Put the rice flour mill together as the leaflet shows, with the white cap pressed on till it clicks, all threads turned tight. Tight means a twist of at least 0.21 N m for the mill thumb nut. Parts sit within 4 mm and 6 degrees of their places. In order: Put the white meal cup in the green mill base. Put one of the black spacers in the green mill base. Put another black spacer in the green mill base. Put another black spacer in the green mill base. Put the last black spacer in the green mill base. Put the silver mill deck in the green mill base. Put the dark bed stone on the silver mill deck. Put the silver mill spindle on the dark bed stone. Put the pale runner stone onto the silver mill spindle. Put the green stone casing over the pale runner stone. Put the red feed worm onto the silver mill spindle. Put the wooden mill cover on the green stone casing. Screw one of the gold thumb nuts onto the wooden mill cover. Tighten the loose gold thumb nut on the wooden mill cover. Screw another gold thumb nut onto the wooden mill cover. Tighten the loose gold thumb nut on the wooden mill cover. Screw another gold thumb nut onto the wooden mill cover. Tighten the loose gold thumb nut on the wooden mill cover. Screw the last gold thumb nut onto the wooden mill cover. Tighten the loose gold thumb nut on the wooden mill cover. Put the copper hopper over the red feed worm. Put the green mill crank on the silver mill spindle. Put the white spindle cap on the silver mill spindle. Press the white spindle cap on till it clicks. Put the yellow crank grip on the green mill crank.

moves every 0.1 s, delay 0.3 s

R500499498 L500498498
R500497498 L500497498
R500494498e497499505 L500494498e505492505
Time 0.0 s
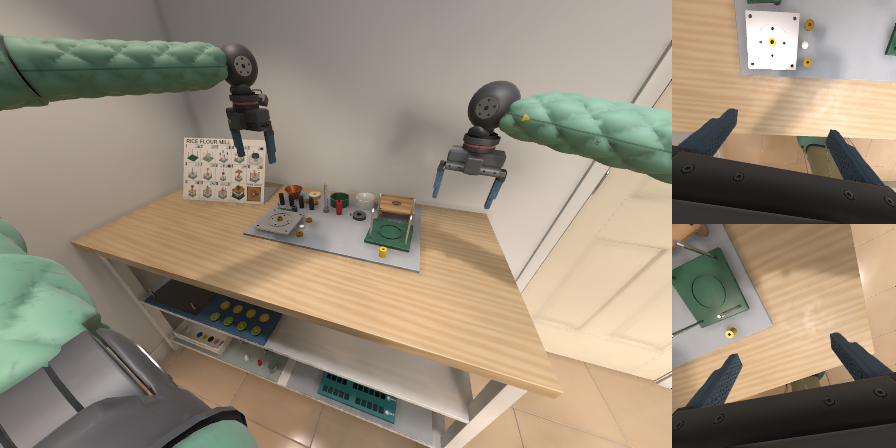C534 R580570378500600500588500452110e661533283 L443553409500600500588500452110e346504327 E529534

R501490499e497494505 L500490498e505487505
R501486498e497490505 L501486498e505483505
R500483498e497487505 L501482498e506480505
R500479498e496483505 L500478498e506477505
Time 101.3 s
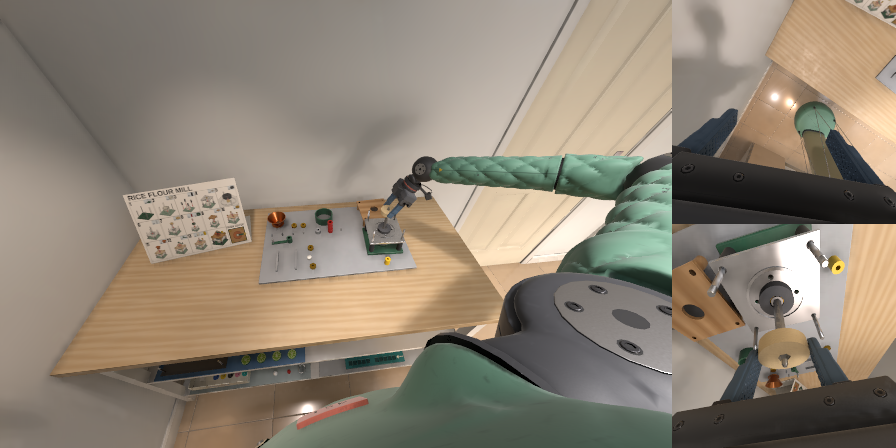C545 R552657422453588497506500400057e662563340 L318548285500600500589500545110e330500159 E474545

R501524498
R500517498
R500512498
R500506499500500500513
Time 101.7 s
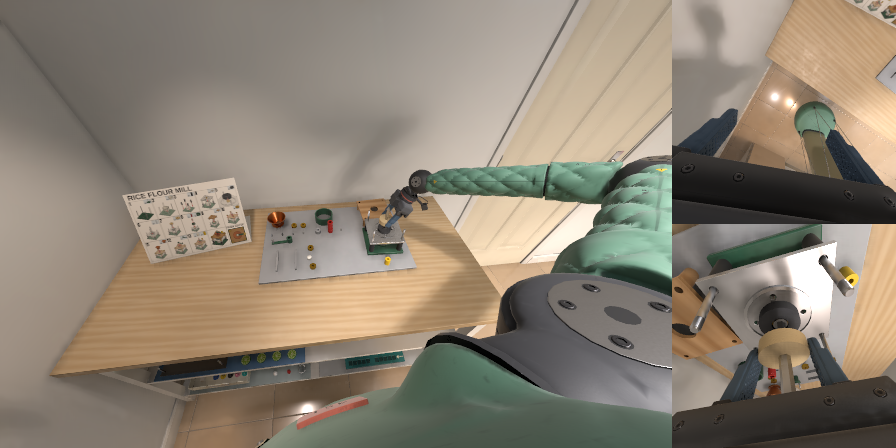C545 R553670422453588497507500400057e659566343 L318548285500600500589500545110e330500158 E474545

R500502499
hold
hold
R500496499
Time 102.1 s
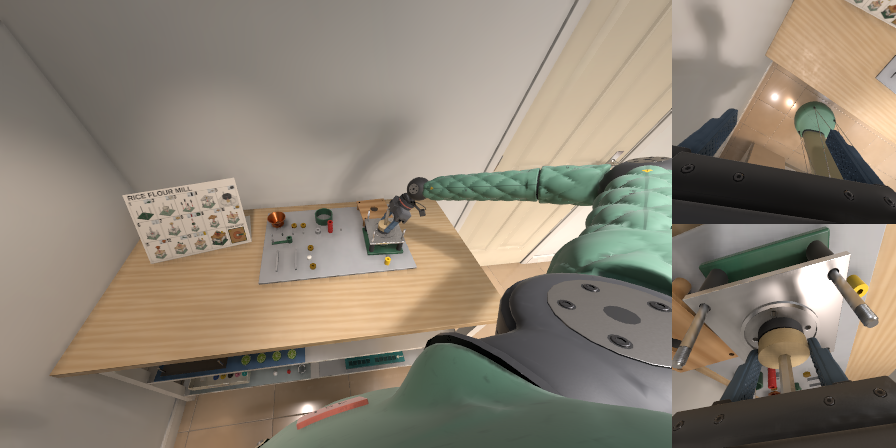C545 R553675422453588497507500400059e658567344 L318548285500600500589500545110e330500158 E474545

R501486499
R501475499
R500468499
R499464499
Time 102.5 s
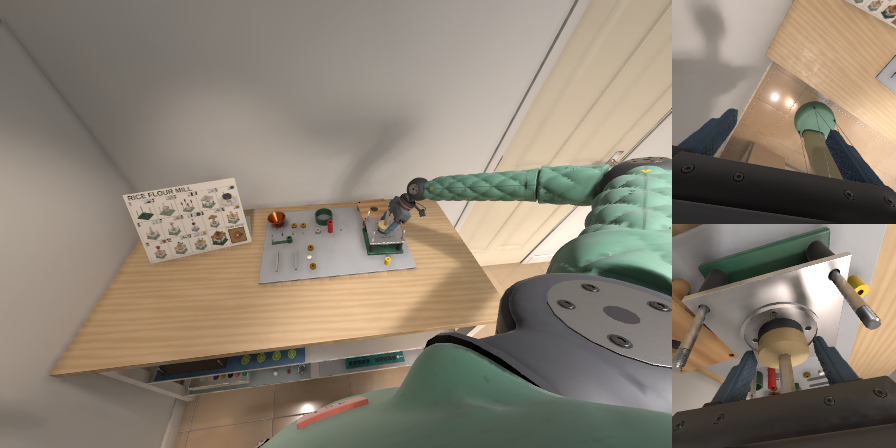C545 R552674422453588497507500400070e659567344 L318548285500600500589500545110e330500158 E474545

R495461501500499500500
R489459505500497500536
R476470511500494500500
R464483517500491500500e472505534
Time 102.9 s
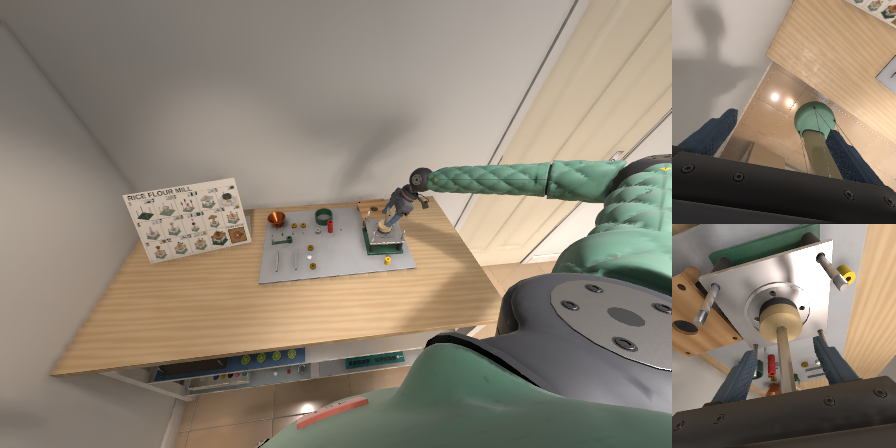C545 R552660422453588497507500400070e662563341 L318548285500600500589500545110e330500158 E474545

R458497521500490500500e463510541
R457505522500490500500e460514540
R459513520500490500500e457516539
R460516519500490500500
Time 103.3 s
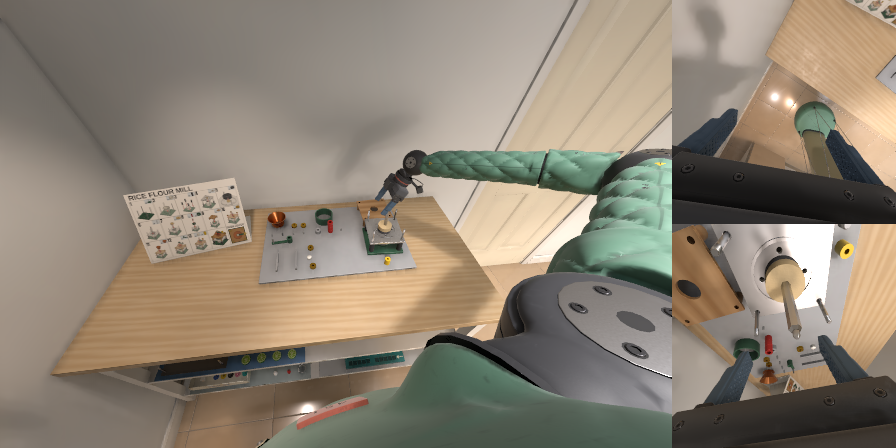C545 R540649428454588492517500401104e652564352 L318547285500600500589500545110e330499160 E474545

R462517518501491500500
R461519518501491500500
R463521519501491500500
R463523519500491500500
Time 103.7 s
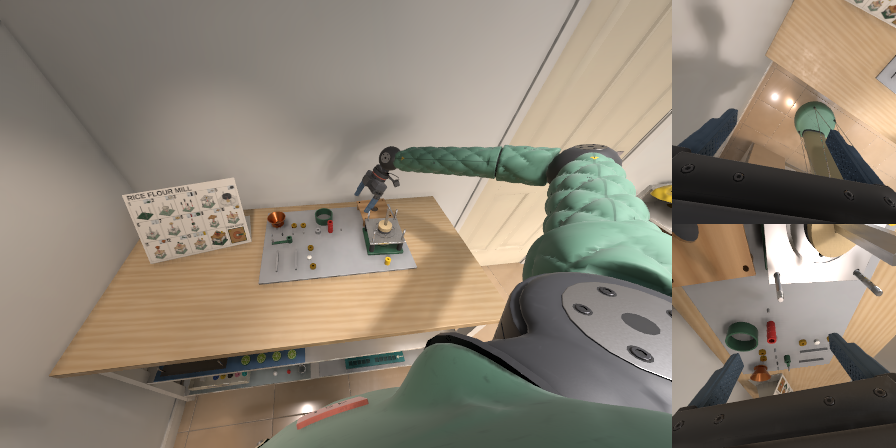C545 R522656437456588484532499405106e635571366 L318548285500600500589500545110e331500157 E474545

R462525519500491500500
R463525519501491500500e443520524
R465525519501491500500e441518522
R466524518501491500500
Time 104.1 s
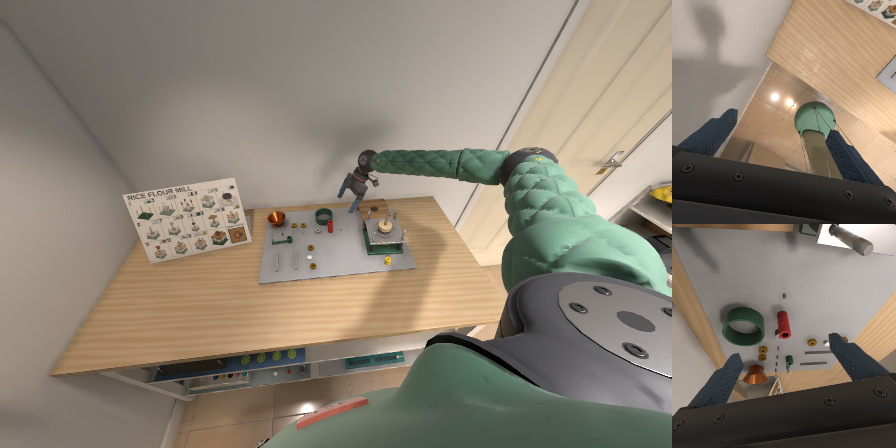C545 R505667446458588478545499411106e615580377 L318548285500600500589500545110e331500158 E474545

R470521515501493500500
R476518512501494500500
R488510506
hold
